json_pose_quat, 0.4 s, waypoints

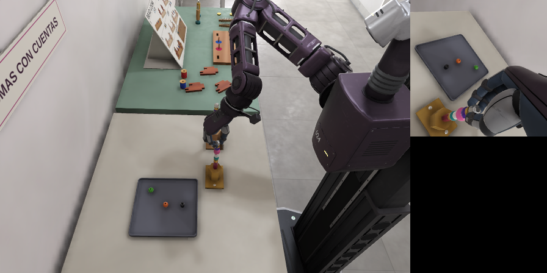R 395 -83 186, -14 -3 -99, 97 19 -14, 6, tips 13 29 104, 21 48 105, 5 49 105, -8 36 47, -18 35 43. Base. Camera 501 466 832, -8 -66 -74, -100 9 3
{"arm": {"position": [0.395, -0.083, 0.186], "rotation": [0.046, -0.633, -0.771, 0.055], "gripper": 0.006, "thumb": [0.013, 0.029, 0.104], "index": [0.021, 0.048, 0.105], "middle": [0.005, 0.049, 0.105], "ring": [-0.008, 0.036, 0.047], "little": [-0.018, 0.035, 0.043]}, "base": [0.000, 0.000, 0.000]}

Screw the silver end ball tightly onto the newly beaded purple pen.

{"arm": {"position": [0.394, -0.083, 0.186], "rotation": [0.060, -0.823, -0.563, 0.041], "gripper": 0.000, "thumb": [0.015, 0.047, 0.096], "index": [0.018, 0.038, 0.101], "middle": [0.004, 0.038, 0.100]}}
